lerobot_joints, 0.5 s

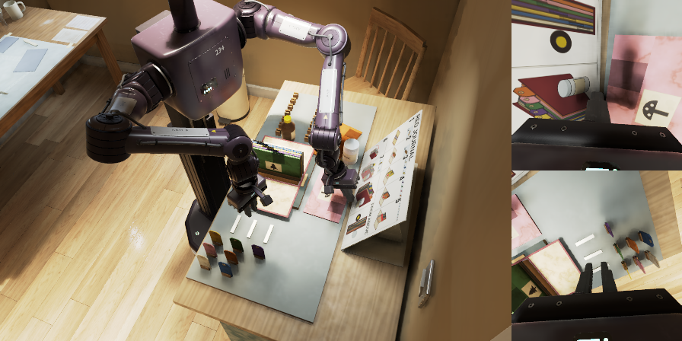R joints 122 41 -129 113 -66 15 -23, 449 -198 198, 0 0 -100, 0 -100 0, 14. L joints 91 14 -126 79 -53 -18 -94, 592 118 37, 40 14 -91, -85 -30 -42, 0. Torso joints 822. Base. Camera 961 -565 1185, -48 39 -79, 72 69 -10
{"right_j1.pos": 122.2, "right_j2.pos": 40.8, "right_j3.pos": -128.6, "right_j4.pos": 113.0, "right_j5.pos": -66.0, "right_j6.pos": 15.5, "right_j7.pos": -22.6, "right_grip.pos": 13, "left_j1.pos": 90.7, "left_j2.pos": 14.5, "left_j3.pos": -126.1, "left_j4.pos": 78.9, "left_j5.pos": -52.8, "left_j6.pos": -18.0, "left_j7.pos": -94.2, "left_grip.pos": 0, "t1.pos": 822.0, "forward.pos": 0.0, "left.pos": 0.0, "turn_left.pos": 0.0}

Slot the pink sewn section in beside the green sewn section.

{"right_j1.pos": 122.2, "right_j2.pos": 40.8, "right_j3.pos": -128.6, "right_j4.pos": 112.9, "right_j5.pos": -66.0, "right_j6.pos": 15.5, "right_j7.pos": -22.6, "right_grip.pos": 13, "left_j1.pos": 89.8, "left_j2.pos": 15.0, "left_j3.pos": -125.4, "left_j4.pos": 83.1, "left_j5.pos": -55.0, "left_j6.pos": -21.2, "left_j7.pos": -88.6, "left_grip.pos": 0, "t1.pos": 822.0, "forward.pos": 0.1, "left.pos": -0.1, "turn_left.pos": 0.0}
